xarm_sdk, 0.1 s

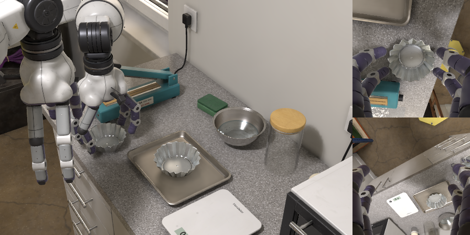R 665 -70 271, 0 0 -100, -38 92 0, 202, tips 29 -117 235, 29 116 235, -29 116 235, -29 -116 235. L 624 239 47, 0 0 -100, -55 -84 0, 124, tips 30 75 235, 29 -74 235, -29 -74 235, -29 74 234. Camera 1192 -824 987, -24 76 -60, 95 30 -1
right.set_servo_cartesian([664.9, -70.4, 271.1, 180.0, 0.0, -157.6])
right.set_gripper_position(850)
right.move_thumb(29.5, -116.6, 234.6)
right.move_index(29.5, 116.4, 234.7)
right.move_middle(-29.5, 116.4, 234.7)
right.move_ring(-29.5, -116.4, 234.7)
left.set_servo_cartesian([623.6, 238.6, 47.5, 179.9, 0.1, -33.0])
left.set_gripper_position(521)
left.move_thumb(29.5, 74.9, 234.9)
left.move_index(29.5, -74.3, 234.7)
left.move_middle(-29.5, -73.6, 234.5)
left.move_ring(-29.5, 73.7, 234.4)

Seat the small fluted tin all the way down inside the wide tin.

right.set_servo_cartesian([664.8, -70.6, 271.1, 180.0, 0.0, -157.7])
right.move_index(29.5, 116.3, 234.7)
right.move_middle(-29.5, 116.3, 234.7)
left.set_servo_cartesian([623.5, 238.4, 47.9, 179.9, 0.0, -33.0])
left.set_gripper_position(523)
left.move_thumb(29.5, 74.6, 234.9)
left.move_index(29.5, -74.9, 234.7)
left.move_middle(-29.5, -74.4, 234.5)
left.move_ring(-29.5, 74.5, 234.4)
